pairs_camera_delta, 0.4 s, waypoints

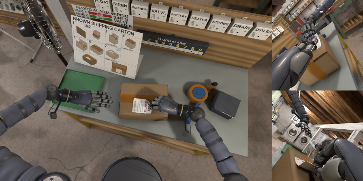R 77 87 879, -69 5 72, -65 -46 -60, 0, tips 13 41 123, 20 48 125, 4 53 125, -11 46 120, -27 49 109. L -212 83 894, 38 36 85, -92 9 37, 30, tips 55 -104 75, 27 -144 97, 4 -153 101, -18 -145 97, -39 -120 88. Base. Camera 992, -1 -37 -93

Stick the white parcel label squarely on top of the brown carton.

R: position x=+1 y=+1 z=+4 rotation rx=+0.0 ry=-1.1 rz=-2.8 thumb thumb_x=+11 thumb_y=+28 thumb_z=-14 index index_x=-1 index_y=-20 index_z=-11 middle middle_x=+1 middle_y=-16 middle_z=-10 little little_x=+0 little_y=+0 little_z=+0 | L: position x=+0 y=-1 z=+0 rotation rx=+0.0 ry=-0.2 rz=-0.5 grip=+1 index index_x=+0 index_y=+1 index_z=+0 little little_x=-1 little_y=-2 little_z=-4 | base forward=+0 left=+0 turn_left=+0.0
